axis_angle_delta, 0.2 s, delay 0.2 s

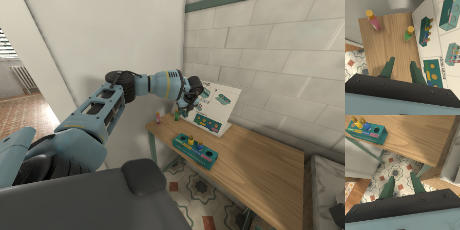R 388 7 130, 41 42 -81, 70 -71 -1, 42. L 571 525 128, 8 42 -91, 98 -22 -1, 42. Base. Head 55 32. Camera 170 73 482, 49 69 -53, 82 -58 0

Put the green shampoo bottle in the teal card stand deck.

right position: 0.0 0.0 0.0
left position: 2.9 8.9 -0.2; rotation: 0.10 -0.05 0.99 5.0
base: 0.0 0.0 0.0
head: -0.2 0.0
